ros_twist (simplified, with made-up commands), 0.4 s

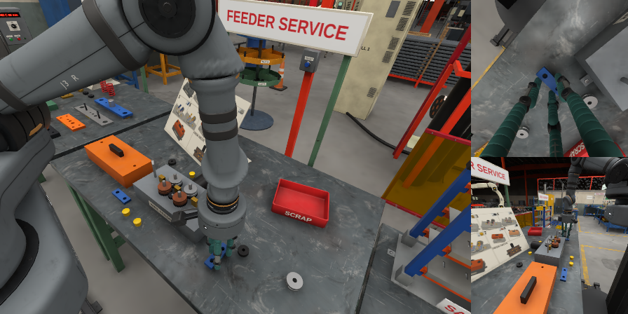R 397 -68 845, 0 1 -100, -12 99 1, 35. Base. Camera 178 -286 1385, 60 53 -60, 70 -71 7

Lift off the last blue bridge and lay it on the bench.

twist: {linear: {x: 0.000, y: -0.001, z: -0.022}, angular: {x: 0.00, y: 0.00, z: 0.00}}
gripper: {position: 0.024}
cmd_vel: {linear: {x: 0.000, y: 0.000}, angular: {z: 0.000}}
